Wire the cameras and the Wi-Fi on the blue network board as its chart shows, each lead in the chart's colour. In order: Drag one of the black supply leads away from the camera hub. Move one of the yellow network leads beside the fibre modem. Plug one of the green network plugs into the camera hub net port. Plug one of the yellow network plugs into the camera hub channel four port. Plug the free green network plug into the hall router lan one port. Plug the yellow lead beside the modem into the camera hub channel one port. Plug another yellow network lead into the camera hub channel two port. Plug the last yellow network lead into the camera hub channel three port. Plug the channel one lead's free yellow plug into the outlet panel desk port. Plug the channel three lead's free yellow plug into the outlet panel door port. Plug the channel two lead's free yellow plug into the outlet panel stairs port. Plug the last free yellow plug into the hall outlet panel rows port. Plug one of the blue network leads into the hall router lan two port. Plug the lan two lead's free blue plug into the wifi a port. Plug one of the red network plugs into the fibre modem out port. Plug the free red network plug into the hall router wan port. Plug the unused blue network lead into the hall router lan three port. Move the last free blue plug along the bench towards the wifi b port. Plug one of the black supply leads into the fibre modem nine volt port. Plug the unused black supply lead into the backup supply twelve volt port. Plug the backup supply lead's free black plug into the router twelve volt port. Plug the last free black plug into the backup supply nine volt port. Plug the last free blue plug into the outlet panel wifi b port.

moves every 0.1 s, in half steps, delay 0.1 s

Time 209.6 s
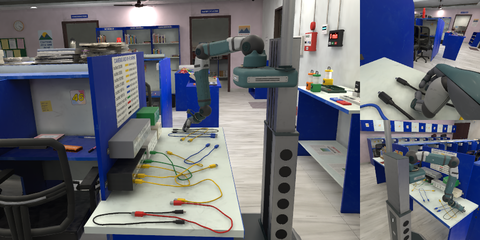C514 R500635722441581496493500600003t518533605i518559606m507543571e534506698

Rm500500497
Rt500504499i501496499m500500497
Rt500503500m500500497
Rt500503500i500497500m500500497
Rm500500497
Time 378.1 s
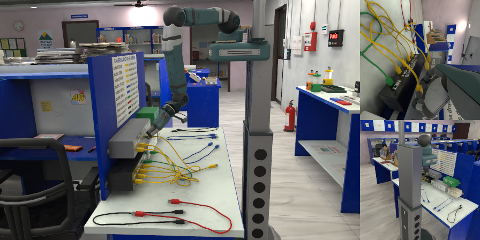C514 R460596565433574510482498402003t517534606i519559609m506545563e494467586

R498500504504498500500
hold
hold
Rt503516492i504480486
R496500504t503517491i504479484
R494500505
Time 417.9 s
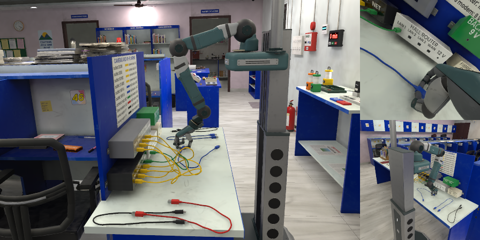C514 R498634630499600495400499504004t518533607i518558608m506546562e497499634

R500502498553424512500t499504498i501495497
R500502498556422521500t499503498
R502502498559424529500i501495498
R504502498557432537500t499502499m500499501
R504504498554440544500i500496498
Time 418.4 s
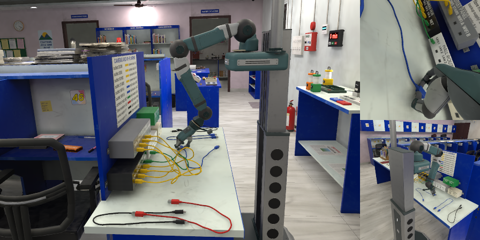C514 R497634631473589536419499441004t517533607i519559608m506546562e499506629

R502504498541458539500m500499502
R502504500528474528500
R500502500515486517500m500500502
Rt500501499
R500502500i501496499
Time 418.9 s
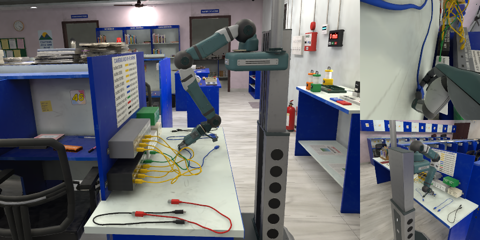C514 R496633631441567545439500421004t517533607i518559608m506544565e503516627

Rm500500501
Rt500503498i501494498
Rt501509495i502490495m500500501
R500500500t502514492i503485491
R500492500t502516491i503483490m500500499
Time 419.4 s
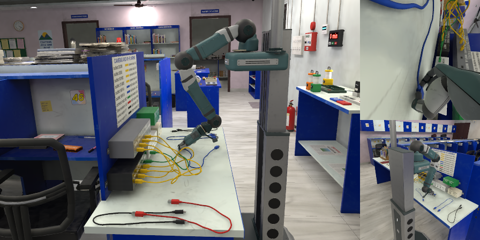C514 R496633631441567545439500421004t517533607i519558608m506544566e503516627

R502480500t502517490m500500498
R500462500m500500497
R500452500
R498456500
R500468502
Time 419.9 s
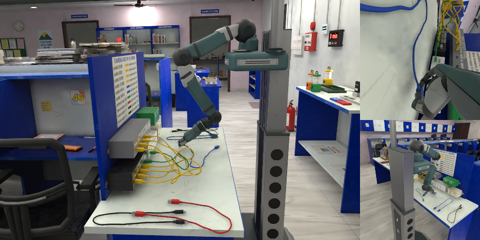C514 R497625631441567545439500421003t517533607i519558608m506544563e500508626

R500484502
hold
hold
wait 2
R503490510498506498500
R506480522494512497500
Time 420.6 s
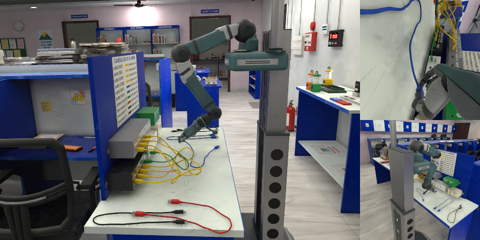C514 R497622631441567545439500421003t516533607i519558608m506544563e500506627

R509474541489522493500
R515480559485534491500
R518502571481540490500
R520530571481542490500
R515550557485532493500
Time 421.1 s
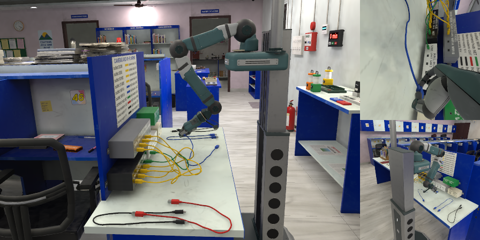C514 R501620644459577549421496439003t516533607i519558608m506544563e498503642

R509558537490522495500
R506554520496512496500
R503540508
R502526502500502500500
R500514500
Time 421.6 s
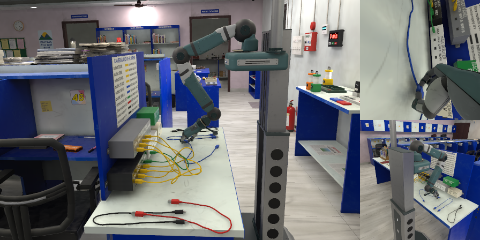C514 R503633651468581549413495451003t516533607i519558608m506544563e501512648

R498506500500500500500
Rt504517489m500501499
hold
hold
hold
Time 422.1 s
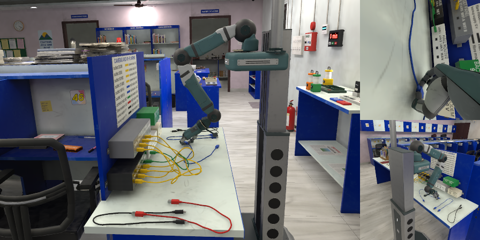C514 R503634651468581549413495452004t517533607i519558608m506545562e502512648

R500500500
hold
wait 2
R500500500
hold
hold
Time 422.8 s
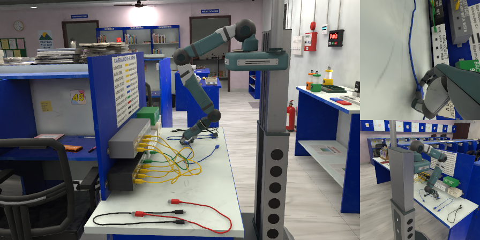C514 R503633651468581549413495452004t517533607i519558608m506545562e501512648

hold
Rt502513493i501488493
Rt500504498i500496498
Rt500499500i501501500
Rt500496500i501503500
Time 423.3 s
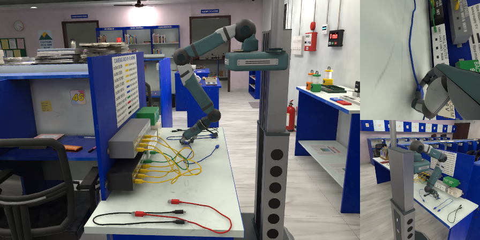C514 R503633651468581549413495452004t517533607i518559608m506545562e501512648

Rt500494501i500507500m500500501
Rt499491499i499512499m500499505
Rt499490500i498509499m500498507
Rt500493499i499504499m500498507
Rt501500500i499500500m500500506
